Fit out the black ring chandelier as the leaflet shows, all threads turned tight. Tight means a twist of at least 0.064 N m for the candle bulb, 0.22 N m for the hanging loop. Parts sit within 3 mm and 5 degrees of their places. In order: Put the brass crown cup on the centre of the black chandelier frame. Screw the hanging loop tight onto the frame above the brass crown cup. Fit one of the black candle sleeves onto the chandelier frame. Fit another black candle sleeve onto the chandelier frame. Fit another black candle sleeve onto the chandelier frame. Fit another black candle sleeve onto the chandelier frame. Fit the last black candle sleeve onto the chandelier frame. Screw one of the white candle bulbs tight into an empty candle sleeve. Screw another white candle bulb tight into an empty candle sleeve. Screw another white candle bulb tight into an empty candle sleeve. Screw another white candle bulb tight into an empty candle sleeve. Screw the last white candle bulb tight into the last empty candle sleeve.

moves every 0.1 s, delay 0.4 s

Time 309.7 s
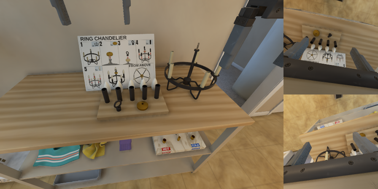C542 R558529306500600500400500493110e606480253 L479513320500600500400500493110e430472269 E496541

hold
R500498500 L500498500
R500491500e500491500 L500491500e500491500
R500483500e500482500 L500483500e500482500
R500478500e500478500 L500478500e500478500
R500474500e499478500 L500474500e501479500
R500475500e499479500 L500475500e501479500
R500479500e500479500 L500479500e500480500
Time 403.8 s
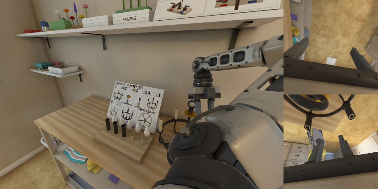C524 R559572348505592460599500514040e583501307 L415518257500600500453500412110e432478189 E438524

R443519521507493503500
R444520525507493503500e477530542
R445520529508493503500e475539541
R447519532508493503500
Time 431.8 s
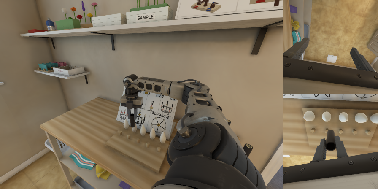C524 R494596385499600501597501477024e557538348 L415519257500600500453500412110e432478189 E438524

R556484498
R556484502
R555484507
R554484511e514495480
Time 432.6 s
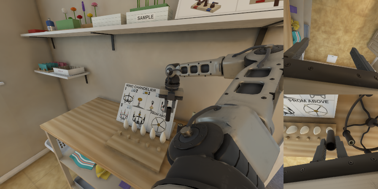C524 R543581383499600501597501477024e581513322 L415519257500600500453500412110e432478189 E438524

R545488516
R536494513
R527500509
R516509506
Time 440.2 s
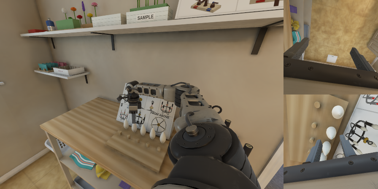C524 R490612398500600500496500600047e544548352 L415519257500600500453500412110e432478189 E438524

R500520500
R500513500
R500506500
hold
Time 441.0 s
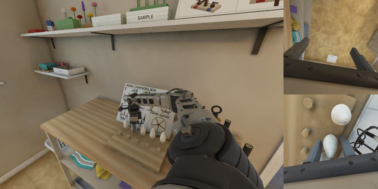C524 R490627398500600500496500600047e541553352 L415519257500600500453500412110e432478189 E438524

hold
R500500500500500500497
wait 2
R500489500
R500476500
R500463500
R502453499500499500500
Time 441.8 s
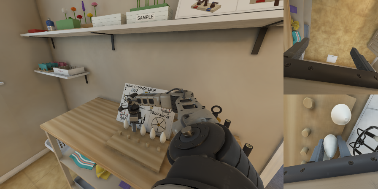C524 R490627398500600500496500600033e541553352 L415519257500600500453500412110e432478189 E438524

R508449496500494500500
R516449492500489500500
R527456486499481500500
R537466481499474500500
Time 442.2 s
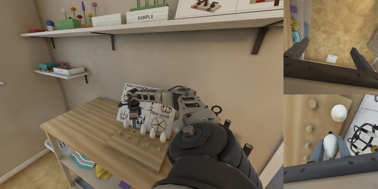C524 R490615398500600500496500600033e545548352 L415519257500600500453500412110e432478189 E438524

R544474477500469500500e544474478
R547480475500466500500
R549484474499465500500
R549484475499465500500
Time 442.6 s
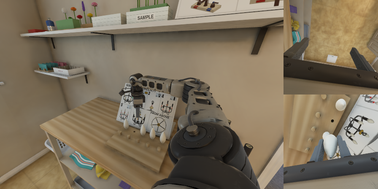C524 R499594393500600500474500596033e558538347 L415519257500600500453500412110e432478189 E438524

R549484475499465500500e535483461
R548484475499466500500e532491460
R546485476499467500500
R543487478500470499500
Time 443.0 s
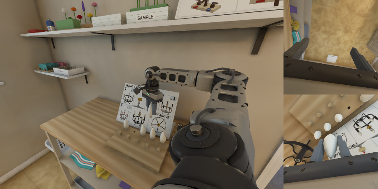C524 R520585383500600501429499571033e577527333 L415519257500600500453500412110e432478189 E438524

R533493483500475499500
R523501487499480500500
R514509493499485500500
R507513497500489500500
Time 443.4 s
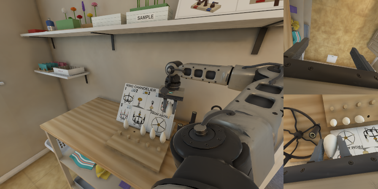C524 R541578372499600500404499527033e589524315 L415519257500600500453500412110e432478189 E438524

R502509500
R500503500500499499500
hold
hold
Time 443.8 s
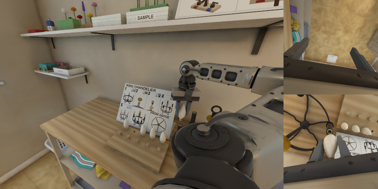C524 R550580367499600500400499499033e593524308 L415519257500600500453500412110e432478189 E438524

hold
R500502501
R499505501
R499506501
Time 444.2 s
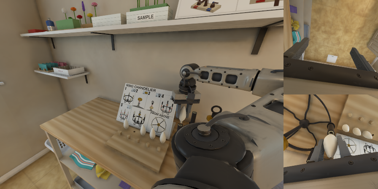C524 R550581367500600500400500496033e593524309 L415519257500600500453500412110e432478189 E438524

R499505501
R500505501
R500505500
R500506500
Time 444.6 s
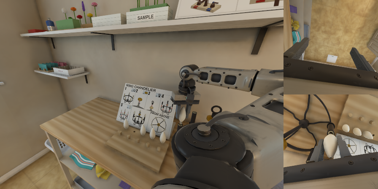C524 R550583367500600500400500496033e593525309 L415519257500600500453500412110e432478189 E438524

R500506500
hold
R500500500
hold
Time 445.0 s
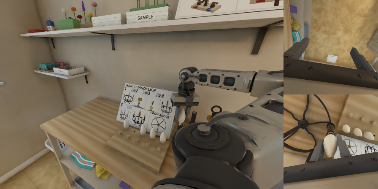C524 R550585367500600500400500497033e592525309 L415519257500600500453500412110e432478189 E438524

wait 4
R500500500500502500500
R500500500500513500500
R500500500500526500500
R500500500500539500500
R500500500500549501500e499495499
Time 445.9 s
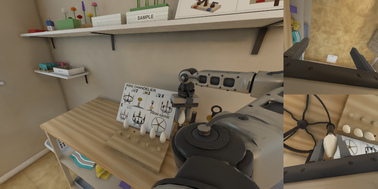C524 R550586367500600500400500498033e592525309 L415519257500600500453500412110e432478189 E438524

R500500500500554501500
R500500500499555500500
R500500500499555500500e498493500
R500500500500555500500
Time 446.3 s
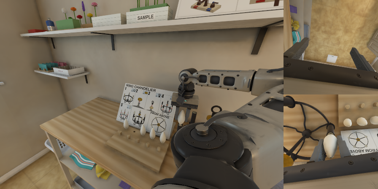C524 R550586367500600500414500551033e592523309 L415519257500600500453500412110e432478189 E438524

R500500500500554500500
R500500500500554500500e498492500
R500500500499555500500
R500500500499555500500
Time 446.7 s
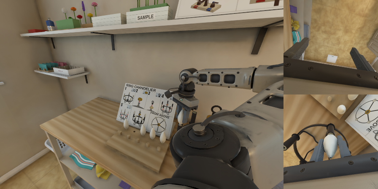C524 R550586367499600500481500598033e591519309 L415518257500600500453500412110e432478189 E438524

R500500500500555500500e497492499
R500500500500555500500
R500500500500555500500
R500500500500555500500
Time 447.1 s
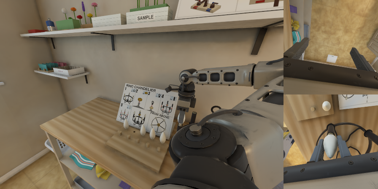C524 R550587367499600500560501580033e590515309 L415519257500600500453500412110e432478189 E438524

R500500500499554500500e494489501
R500500500499554500500
R500500500500555500500
R500500500500555500500e493487501
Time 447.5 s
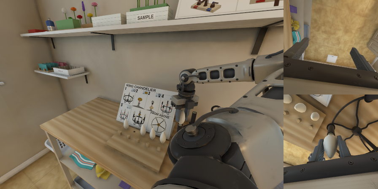C524 R550586367499600500600501508033e587510309 L415519257500600500453500412110e432478189 E438524

R500500500499555500500
R500500500499555500500
R500500500500554500500e489486502
R500500500500554500500
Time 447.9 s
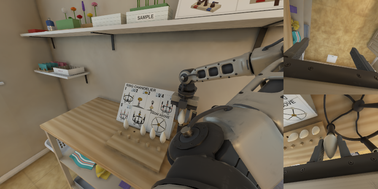C524 R550586367499600500573501431033e584504309 L415519257500600500453500412110e432478189 E438524

R500500500499555500500
R500500500499553500500e485486504
R500500500499544500500
R500500500499533500500
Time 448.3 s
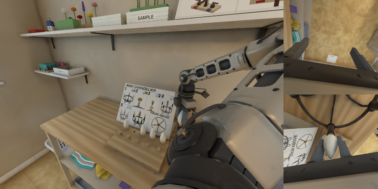C524 R550587367499600501498501400033e579498310 L415519257500600500453500412110e432478188 E438524

R500500500499518500500
hold
hold
R500500500500500500500
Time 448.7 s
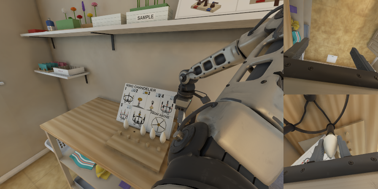C524 R550587367500600500436500423033e573492312 L415519257500600500453500412110e432478189 E438524

hold
R500500500500500500510
hold
hold
hold
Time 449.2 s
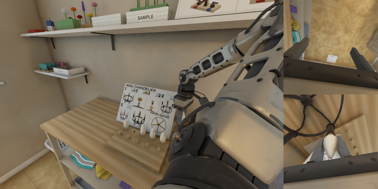C524 R550587367500600500432500427033e572491312 L415519257500600500453500412110e432478189 E438524

R500500500500493500500
R500500500500481500500e509508498
R500500499500466500500
R501500499500454500500
R501500500500447500500
